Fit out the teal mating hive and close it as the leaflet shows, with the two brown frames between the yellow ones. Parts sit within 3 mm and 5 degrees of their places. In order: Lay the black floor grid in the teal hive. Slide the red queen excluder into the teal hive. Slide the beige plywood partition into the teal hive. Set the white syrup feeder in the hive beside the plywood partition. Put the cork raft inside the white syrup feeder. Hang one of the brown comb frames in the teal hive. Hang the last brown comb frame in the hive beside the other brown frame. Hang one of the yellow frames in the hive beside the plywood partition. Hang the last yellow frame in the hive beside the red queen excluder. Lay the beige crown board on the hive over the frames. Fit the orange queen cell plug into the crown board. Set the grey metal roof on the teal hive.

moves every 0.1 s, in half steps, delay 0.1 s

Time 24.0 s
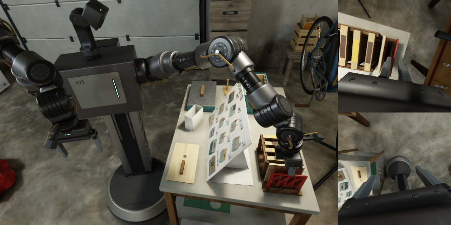C540 R410639366500600500400500492110e360544406 L589679361524597495480500402019e537582413

L498532500
L498516500
hold
hold
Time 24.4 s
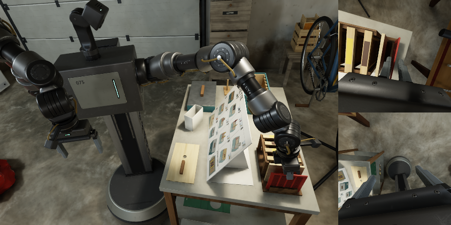C540 R410639366500600500400500492110e360544406 L589684361524597495480500402019e538586412

hold
L500500500
hold
hold
L500498500500500500480
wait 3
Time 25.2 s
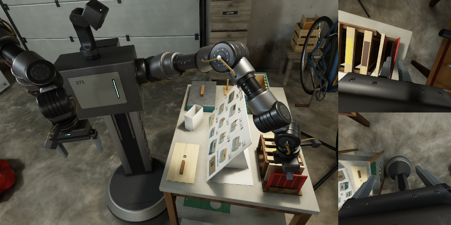C540 R410639366500600500400500492110e360544406 L589684361524597495480500402015e538586412

hold
hold
L498492500
L498476500
L500450500
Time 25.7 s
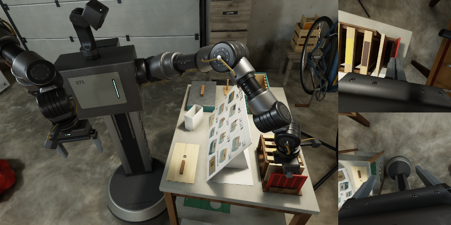C540 R410639366500600500400500492110e360544406 L589684361524597495480500402002e538586412

L500424502
L500400502
L498386504
L501388518e485444529
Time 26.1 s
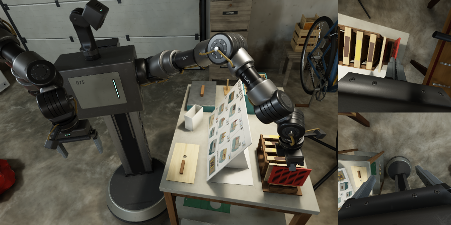C540 R410639366500600500400500492110e360544406 L589671361524597495480499402002e536579414

L504400544e499446550
L510428576e520454577
L515458603e531460599
L516482619e536468610
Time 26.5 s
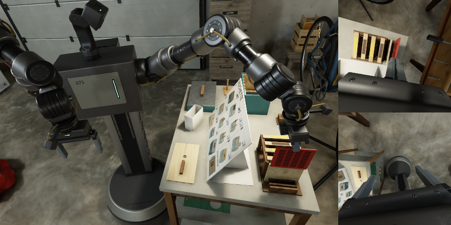C540 R410639366500600500400500492110e360544406 L589652368524597494480499402002e535568424

L517492625
L514494623
L514494621
L514496623
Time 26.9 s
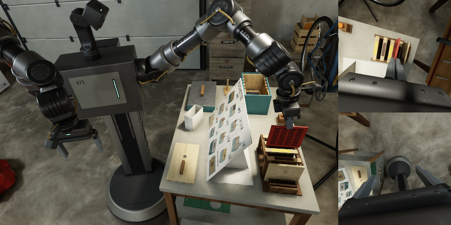C540 R410639366500600500400500492110e360544406 L593649391524597494480499402002e542562446

L514496623
L515494625
L514494623
L514496623
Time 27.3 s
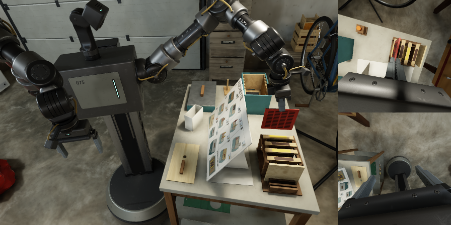C540 R410639366500600500400500492110e360544406 L595649414524597494480499402002e543561467

L514496621
L514496621
L514496621
L514498621e472494574
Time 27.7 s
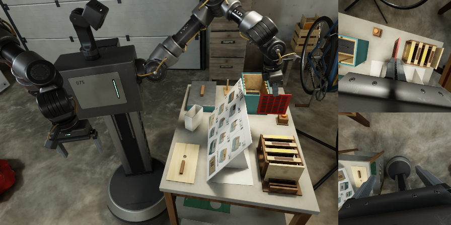C540 R410639366500600500400500492110e360544406 L598648438524597494480499402002e541560486

L514498621
L514498621
L514498621
L514498621500502500500
